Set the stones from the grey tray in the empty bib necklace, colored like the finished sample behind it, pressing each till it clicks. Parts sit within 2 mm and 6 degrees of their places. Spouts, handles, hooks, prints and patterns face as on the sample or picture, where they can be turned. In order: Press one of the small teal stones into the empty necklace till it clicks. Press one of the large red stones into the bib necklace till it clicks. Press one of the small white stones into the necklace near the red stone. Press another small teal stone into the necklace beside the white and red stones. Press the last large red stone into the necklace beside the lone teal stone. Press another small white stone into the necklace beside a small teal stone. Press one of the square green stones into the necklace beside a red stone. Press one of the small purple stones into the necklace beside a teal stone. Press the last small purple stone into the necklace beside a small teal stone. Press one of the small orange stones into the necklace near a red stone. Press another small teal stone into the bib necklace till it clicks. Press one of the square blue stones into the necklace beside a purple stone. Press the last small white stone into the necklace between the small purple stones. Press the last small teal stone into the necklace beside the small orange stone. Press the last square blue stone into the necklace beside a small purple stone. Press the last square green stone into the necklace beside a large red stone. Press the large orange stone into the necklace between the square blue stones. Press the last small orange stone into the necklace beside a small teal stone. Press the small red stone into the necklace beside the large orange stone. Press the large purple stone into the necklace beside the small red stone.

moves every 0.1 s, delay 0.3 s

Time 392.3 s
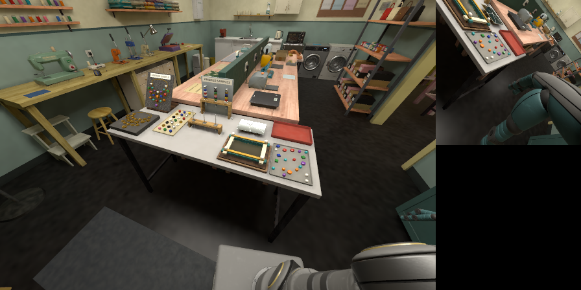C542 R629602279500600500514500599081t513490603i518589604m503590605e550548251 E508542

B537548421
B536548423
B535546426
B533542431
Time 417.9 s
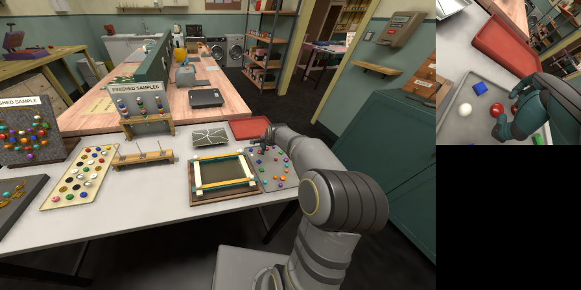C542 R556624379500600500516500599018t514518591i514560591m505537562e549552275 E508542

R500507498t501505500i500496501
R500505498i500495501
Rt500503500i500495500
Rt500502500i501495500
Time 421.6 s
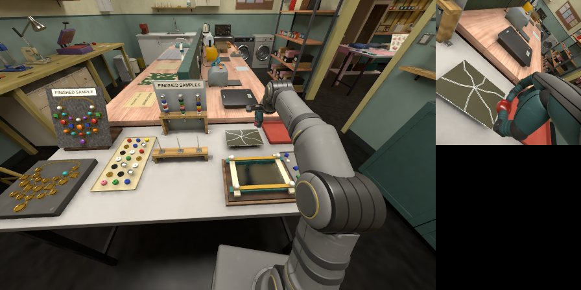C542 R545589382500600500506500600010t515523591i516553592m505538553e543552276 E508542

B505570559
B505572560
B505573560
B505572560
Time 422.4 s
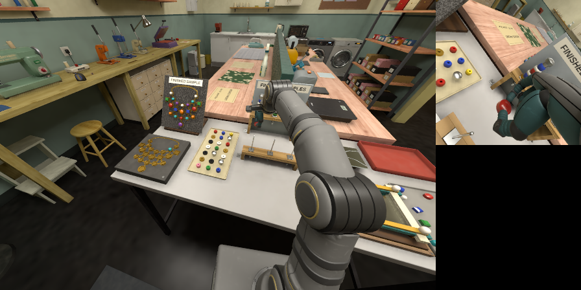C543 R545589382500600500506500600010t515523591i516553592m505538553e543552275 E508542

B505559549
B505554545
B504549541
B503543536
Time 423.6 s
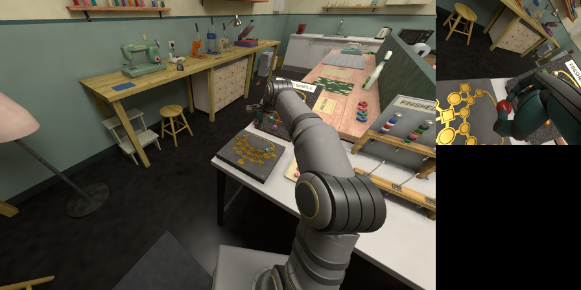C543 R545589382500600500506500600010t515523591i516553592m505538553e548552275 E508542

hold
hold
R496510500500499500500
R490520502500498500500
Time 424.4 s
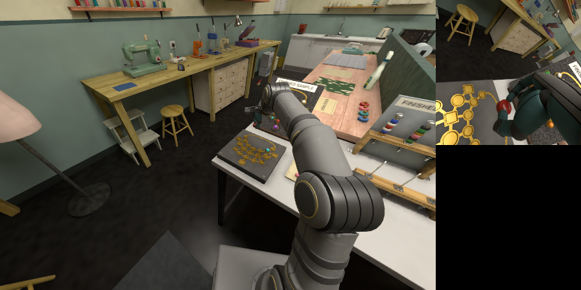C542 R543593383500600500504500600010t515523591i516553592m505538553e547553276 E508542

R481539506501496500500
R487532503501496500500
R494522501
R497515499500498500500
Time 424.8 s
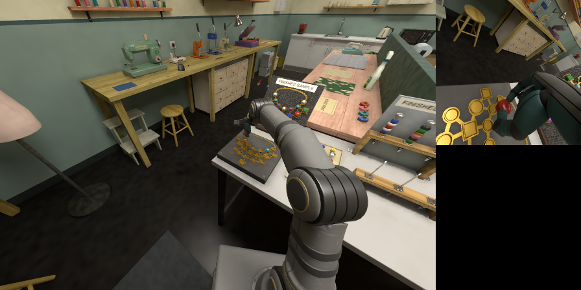C542 R533608387500600500500500600010t516523591i515553592m505538553e545555280 E508542

hold
hold
hold
R501505499t501511495i501489494
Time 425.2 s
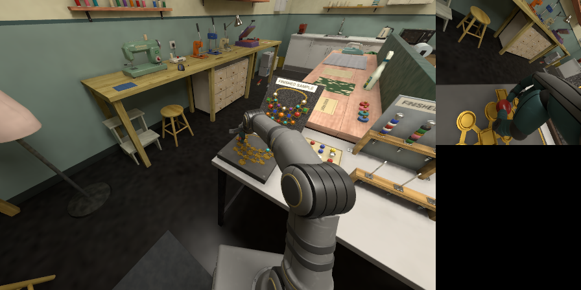C542 R531617388500600500497500600010t516523591i515553592m505538553e544556282 E508542

R501510499t502518491i503483490m500500501
R501512499t502522488i504480487
R500510498t502522487
R500508498t502523486i504479486
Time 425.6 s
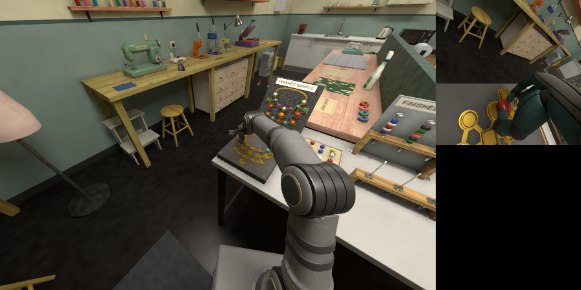C542 R531618388500600500496500600010t516523591i515553592m505538553e545556282 E508542

R500509498i504479486m500500499
R501511498
R501515498
R501516498
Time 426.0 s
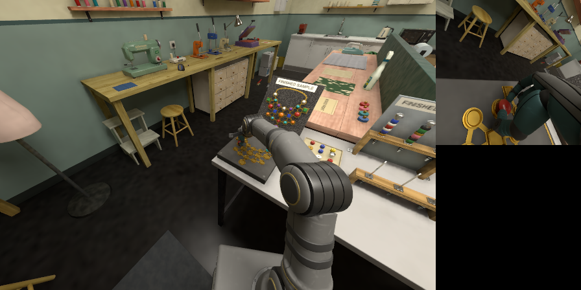C542 R531621388500600500496500600010t516523591i516553592m505538553e544556283 E508542

R501515499499500500500
Rt502522488
hold
hold
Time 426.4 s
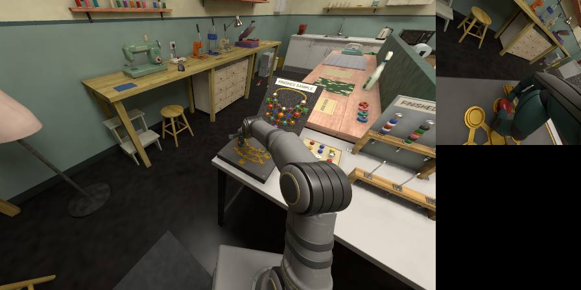C542 R531622389500600502496498600010t516524590i515554592m505538553e544556284 E508542

R501508499t500512495i502487494
R501503499t500501500i500499500
R501501499t500499500i500501500
R501499498t500498500i500502500
R501495497t500497500i500503500
R503491495t500497500i500503500
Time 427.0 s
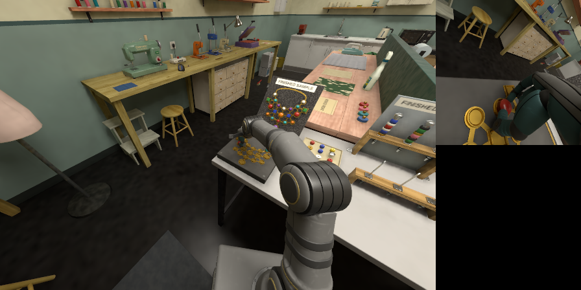C542 R531621388500600500496500600010t516523590i515554592m505538553e545556284 E508542

R507487490500502500500t499496500i499506500m500499504
R513484483500504500500t499501500i500502500m500500505
R521482474500505500500t499502500m500500505
R528482466500505500500i500498500m500500505
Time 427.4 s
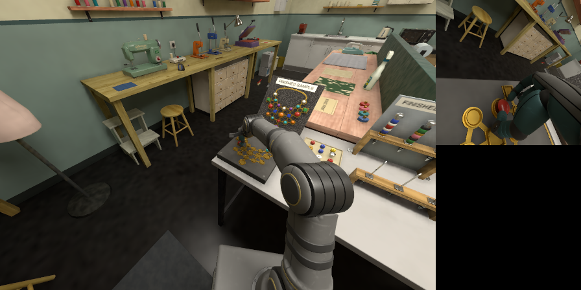C542 R531619387500600500496500600015t516520590i515557592m505538553e545555281 E508542

R533484461500505500500m500499504
R534485458500505500500m500499503
R535487458500505500500m500500502
R535488458499505500500
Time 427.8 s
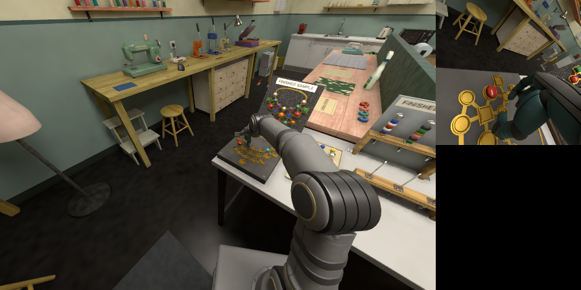C542 R540613378500600500503500600014t515521590i514558592m505537559e546550269 E508542

R535489458499506500500
R535489458499506500500
R533489460500505500500
R531489463500505500500
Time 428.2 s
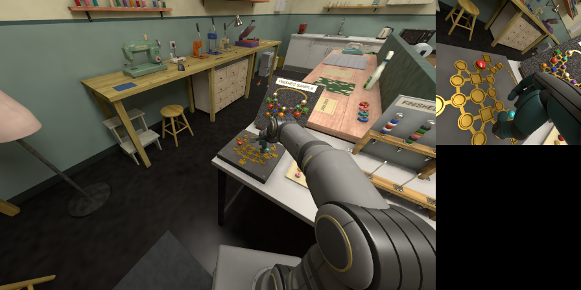C542 R553608362500600501509500600013t515521590i514558592m505537562e546547254 E508542

R525490469500504500500
R520492475499504500500
R512496485
R505499493
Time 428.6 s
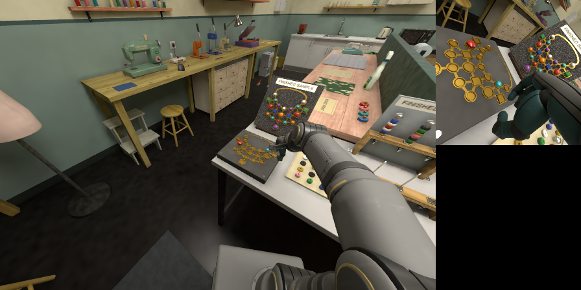C542 R565603348500600501516499599013t515521590i514558592m505537562e544548242 E508542

hold
hold
hold
hold
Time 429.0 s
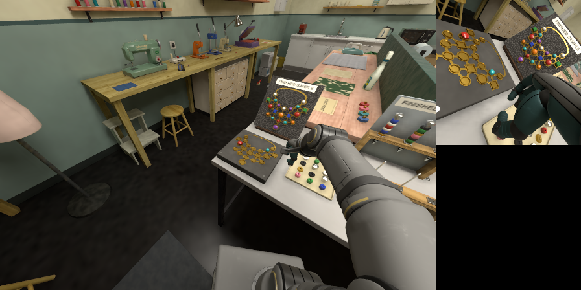C542 R569601344500600500519500598013t515521590i514558592m505537562e544548239 E508542

hold
B499496497
B499489491
B498481484
B496474478
B495467472
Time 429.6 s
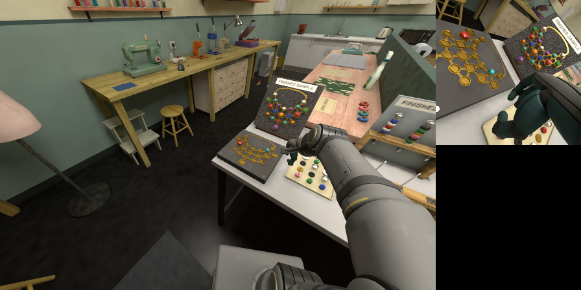C542 R569601344500600500519500598013t515521590i514558592m505537562e545548239 E508542

B494461467
B493454461
B491448456
B490443452
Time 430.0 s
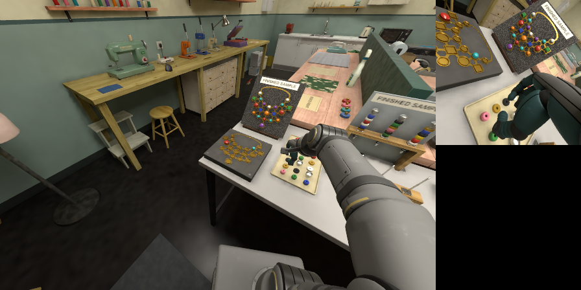C542 R569601344500600500519500598013t515521590i514558592m505537562e546548239 E508542

B489439448
B489436445
B488433443
B488431441
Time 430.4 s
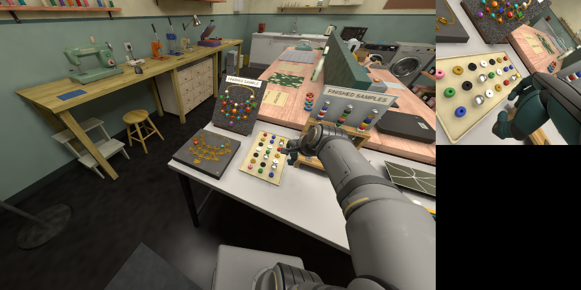C542 R569601343500600500519500598013t515521590i514558592m505537562e547548238 E508542

B487429439
B487429439
B487429440
B488431441
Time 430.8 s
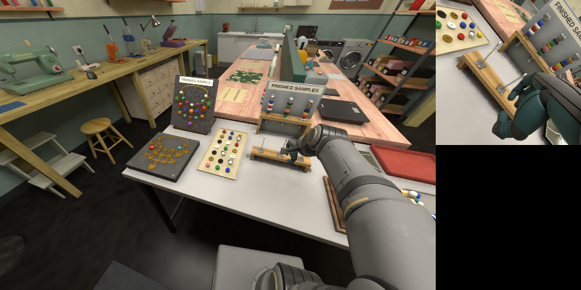C543 R569601343500600500519500598013t515521590i514558592m505537562e544548239 E508542

B488433442
B489435445
B489439448
B490443452
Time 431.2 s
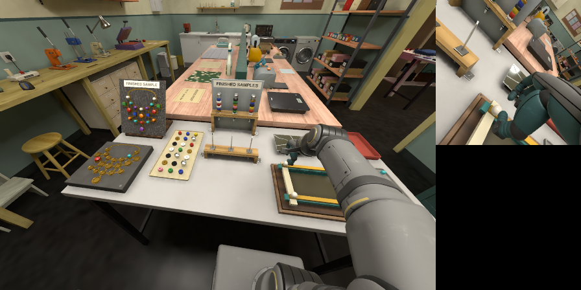C542 R569602343499600500519500598013t515521590i514558592m505537562e543548239 E508542

B491448456
B493454461
B494461466
B495467472
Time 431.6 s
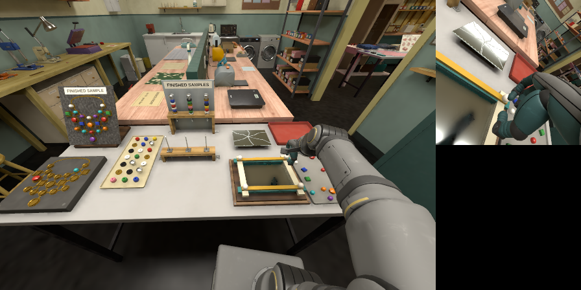C542 R569601344499600500519500598013t515521590i514558592m505537562e546548239 E508542

B496474478
B497481484
B499489490
hold
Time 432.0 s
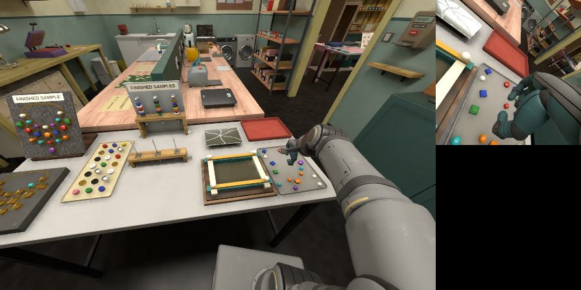C542 R569601344499600500519500598013t515521590i514558592m505537562e544548239 E508542

hold
hold
hold
hold
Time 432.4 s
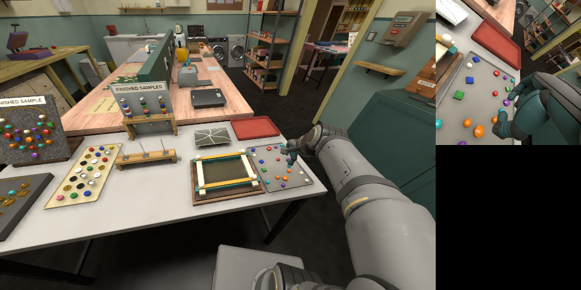C542 R569602344499600500519500598013t515521590i514558592m505537562e543548239 E508542

R509508499500501500500
R519515501500503500500
R531524502500504500500
R538528503500505500500
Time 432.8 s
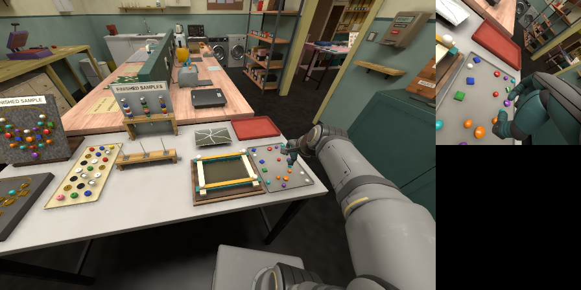C542 R569602344500600500519500598013t515521590i514558592m505537562e544548240 E508542

R543532503500505499500
R542533503500505499500
R535531502500505499500
R526527501501506500500
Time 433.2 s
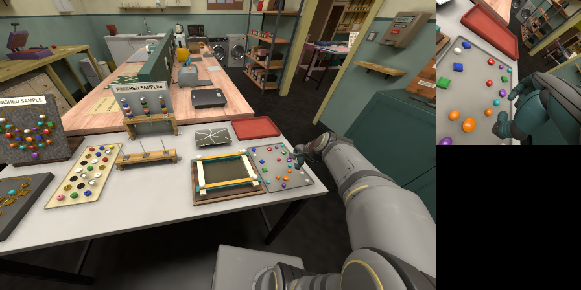C542 R583612345499600500525500597013t515521590i514558592m505537562e546547247 E508542

R516520500501505500500
R508514499501504500500
hold
hold
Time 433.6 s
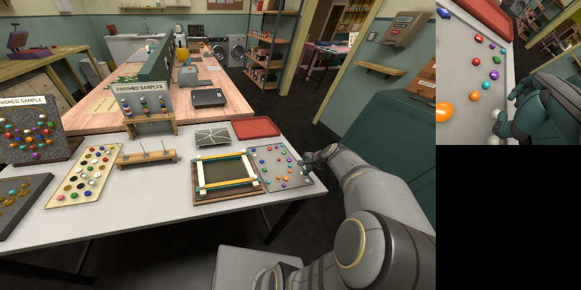C542 R594623346500600500532500595013t515521590i514558592m505537562e549548255 E508542

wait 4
R500500499
hold
hold
R500501499
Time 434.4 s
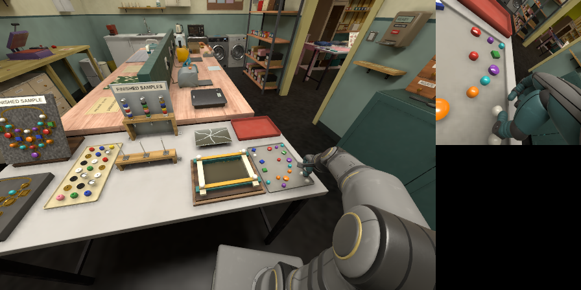C542 R594624347500600500533500594013t515521590i514558592m505537562e550548256 E508542

hold
R500502499
R500505498
R500510497499500500500
R500512497
R500511498t500503500i500497500
R500508499t500505500i501495500
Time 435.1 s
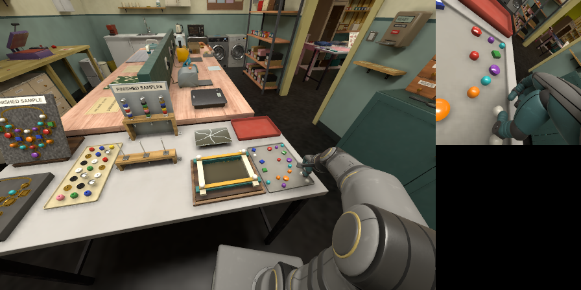C542 R594625346500600500533500594013t515521590i514558592m505537562e550548256 E508542

Ri501494500
R500502498i501494500
R500501498t500498500i501494500
Rt500496500i500497500
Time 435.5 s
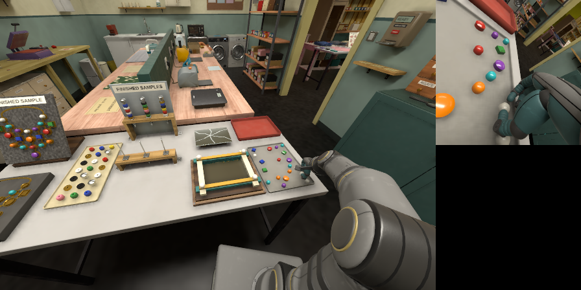C542 R594629346500600499533501594008t515525590i515553592m505537562e550548258 E508542

Rt500501499i500498498
Rt501505498i501495496m500500497
Rt500508497i501494496
R500497499t500505498i501495497
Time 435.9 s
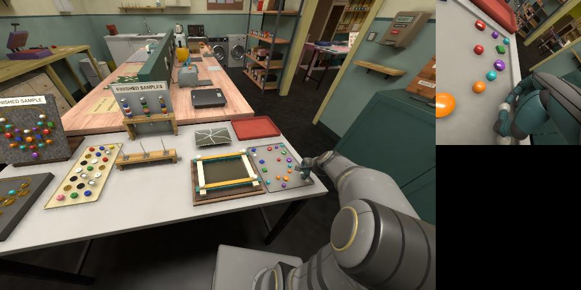C542 R594629346500600499533501594007t514523590i515549592m505537562e550548258 E508542

R500492499t500507497i501492496m500500497
R498483501501499500500t500505498i501493497
R494475505500498500500t500503499i501495498m500500497
R487467512500497500500m500500497
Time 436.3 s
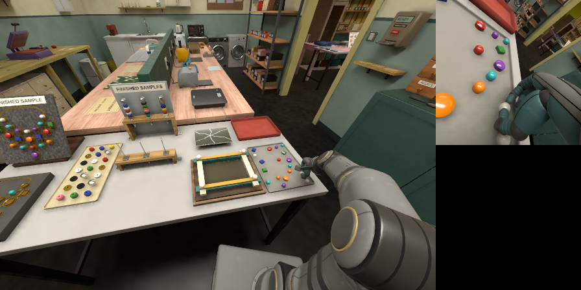C542 R594627346500600499533501594005t515525590i515549591m506537559e550548257 E508542

R480464519500497500500
R474464525500497500500
R471466529500497500500
R468469532500497500500
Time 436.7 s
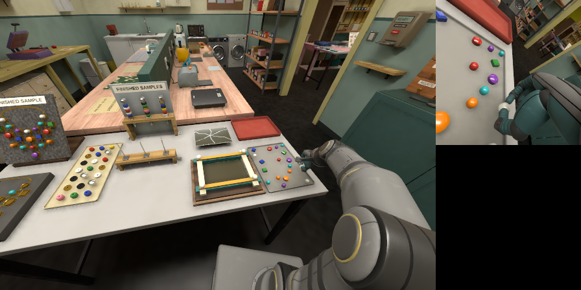C542 R588614352500600500530500595005t515525590i515549592m506537555e549548255 E508542

R467472533501497500500
R466473534501497500500
R466474533501497500500
R468475531500497500500
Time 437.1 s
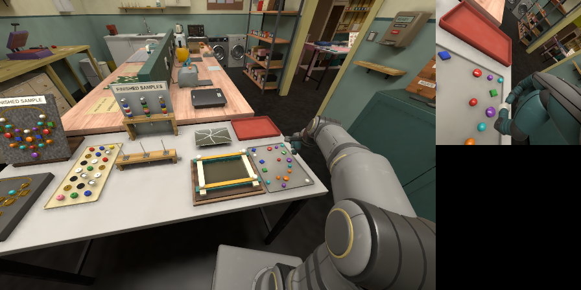C542 R578604363500600499526501596005t515525590i515549592m506537555e549548260 E508542

R470476528500497500500
R476479523501497500500
R482483517
R490490509
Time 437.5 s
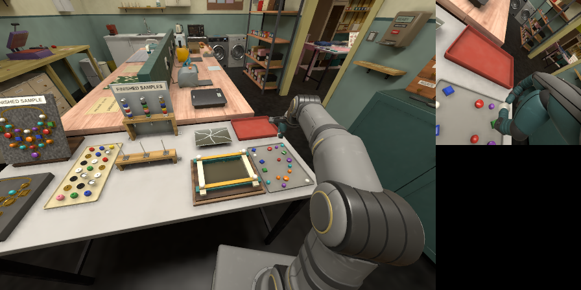C542 R565594376500600499523501597005t515525590i515549592m506537555e548550269 E508542

hold
hold
hold
hold
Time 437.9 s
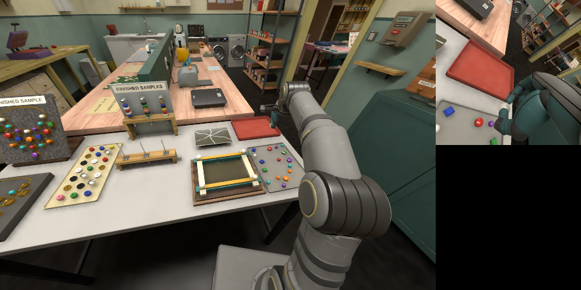C542 R561589381500600500521500598005t515525590i515549592m506537555e548552274 E508542

hold
R501501497
hold
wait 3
B501504503
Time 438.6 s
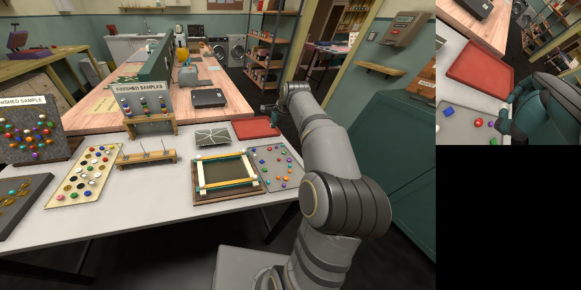C542 R561589381500600500521500598005t515525590i515549592m506537555e548552274 E508542

B501510509
B502518516
B503526522
B504533528
B504540533
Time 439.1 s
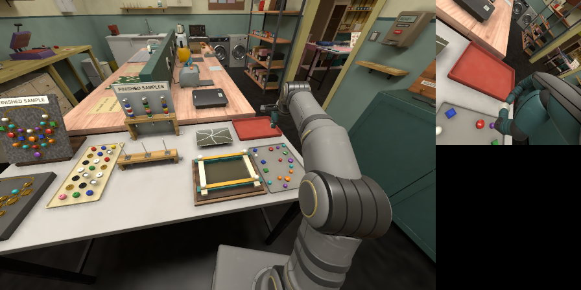C542 R561589381500600500521500598005t515525590i515549592m506537555e546552274 E508542

R499501498 B504546539
B505552544
B505557548
B505561552
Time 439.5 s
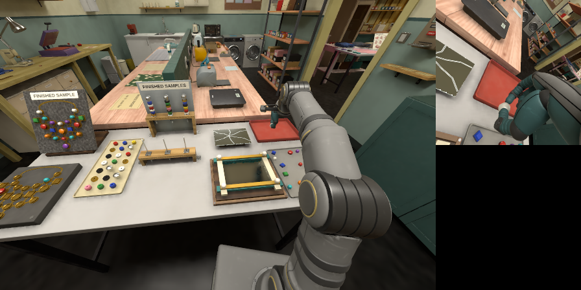C542 R561589381500600500521500598005t515525590i515549592m506537555e544552274 E508542

B505564555
B506568558
B506570560
B505572561
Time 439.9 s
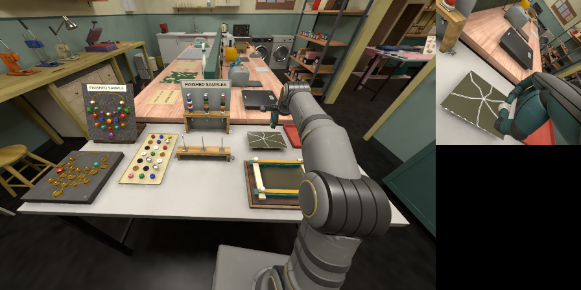C542 R561589381500600500521500598005t515525590i515549592m506537555e543552275 E508542

B505572561
B505572561
B505571560
B506569559
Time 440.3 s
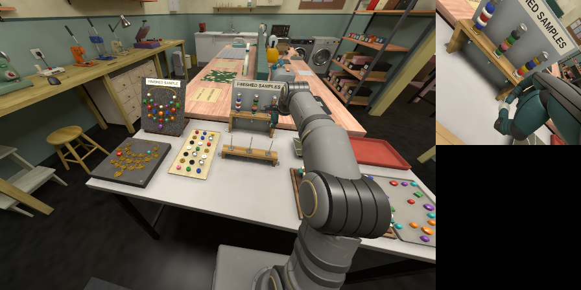C543 R561589380500600500521500598005t515525590i515549592m506537555e543552275 E508542

B506566556
B505563553
B505559550
B505554546
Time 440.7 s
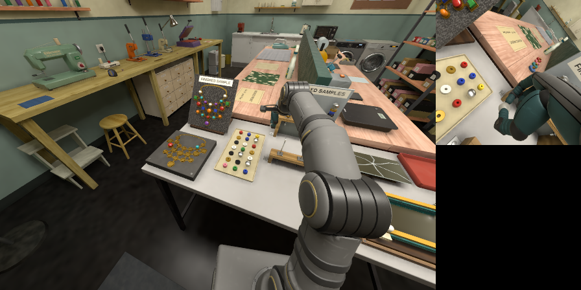C543 R561589380500600500521500598005t515525590i515549592m506537555e548552273 E508542

B504548541
Rt499503498i501496498 B504542536
B504535531
B503528525
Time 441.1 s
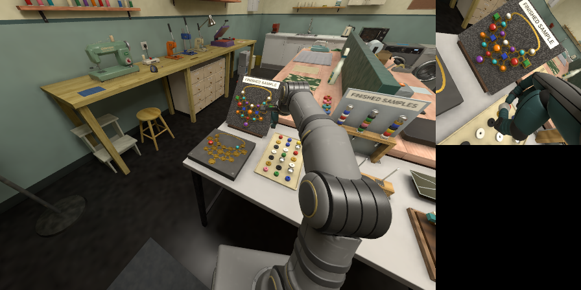C543 R561589380501600500521500598005t515525590i515549592m506537555e545552274 E508542

B502521518
B502514511
B501507505
hold
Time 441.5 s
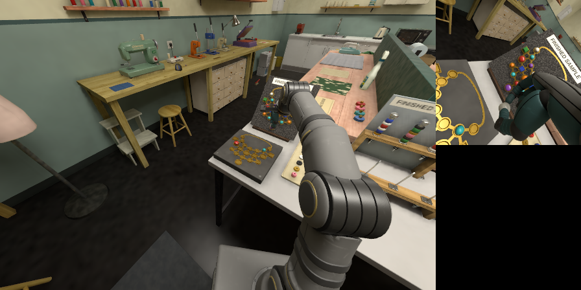C543 R561589380500600500521500598005t514526590i516549592m506537555e547552274 E508542

hold
hold
hold
R496508503
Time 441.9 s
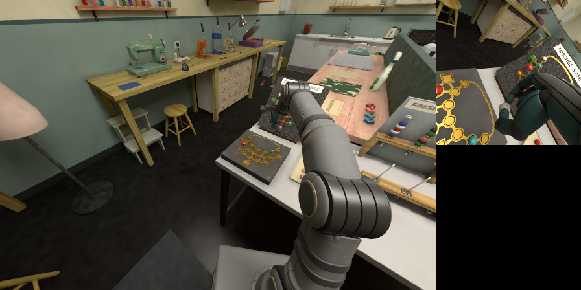C542 R561589381500600500521500598005t514526590i516549592m506537555e548552274 E508542

R492515509500499500500
R486523516
R483526521500498501500
R480531524
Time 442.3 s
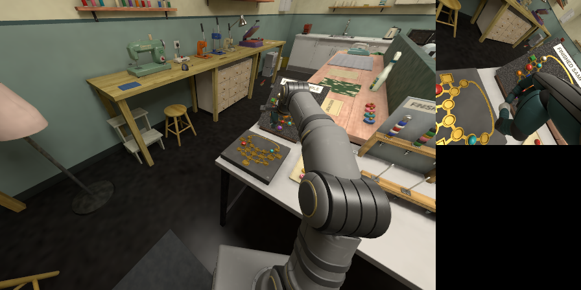C542 R560591382500600500521500598005t514526590i516549592m506537555e547552275 E508542

R478533526501498500500
R478534525
R481533522501498500500
R486530517
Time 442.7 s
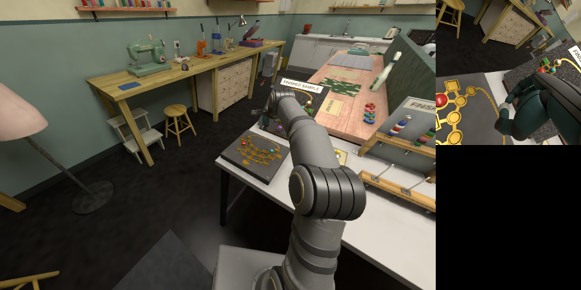C542 R553601390500600499519501598005t514526590i516549592m506537555e546557284 E508542

R490526511
R494519505500499500500
R497513501500498500500
R500506499
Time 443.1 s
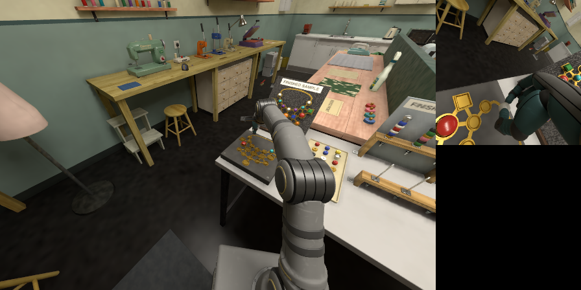C543 R546613399500600500517500599005t514526590i516549592m506537555e544562291 E508542

hold
hold
hold
R499505498t500505498i501493497
